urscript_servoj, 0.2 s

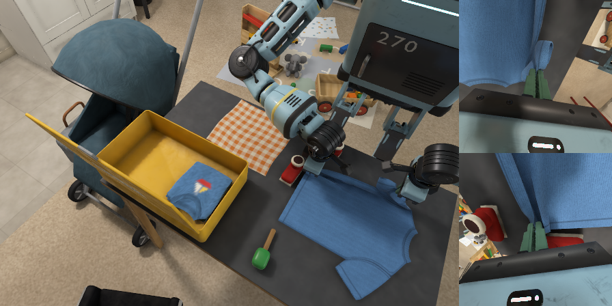R joints 64 28 -79 105 61 -92 -17, 322 -95 30, -23 0 -97, 97 2 -23, 4. L joints 67 39 -79 120 -113 95 -12, 295 145 80, -24 0 -97, -97 -1 24, 3. Torso joints 460. Base. Camera 872 -65 806, -48 -30 -82, -54 84 0
servoj([1.1194, 0.4931, -1.3858, 1.8388, 1.0717, -1.6045, -0.2961]) # right
rq_move(247) # right
servoj([1.1669, 0.6819, -1.3723, 2.0915, -1.9787, 1.6498, -0.2054]) # left
rq_move(247) # left
set_torso([0.460])
set_base([0.000, 0.000, 0.0000])

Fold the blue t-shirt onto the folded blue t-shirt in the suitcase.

servoj([1.1428, 0.4800, -1.3841, 1.7861, 1.1404, -1.6119, -0.3297]) # right
rq_move(255) # right
servoj([1.1981, 0.6566, -1.3464, 2.0015, -1.8963, 1.6696, -0.2691]) # left
rq_move(242) # left
set_base([0.000, 0.000, 0.0001])
